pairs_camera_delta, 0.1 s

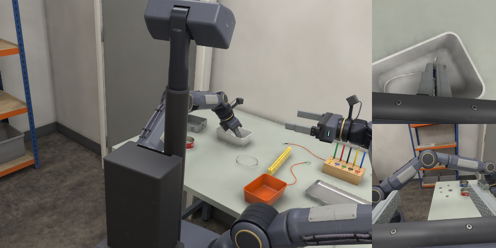R 330 -13 1094, -85 -20 49, 53 -30 79, 110. L 240 52 1663, 48 67 56, 39 41 -83, 3. Base. Camera 768, 5 -90 -42

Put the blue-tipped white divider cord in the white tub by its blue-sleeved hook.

R: position x=+0 y=+0 z=+0 rotation rx=+0.0 ry=+0.0 rz=-0.1 | L: position x=+0 y=+2 z=+2 rotation rx=+0.0 ry=+0.0 rz=-0.1 grip=-3 | base forward=+0 left=+0 turn_left=+0.0
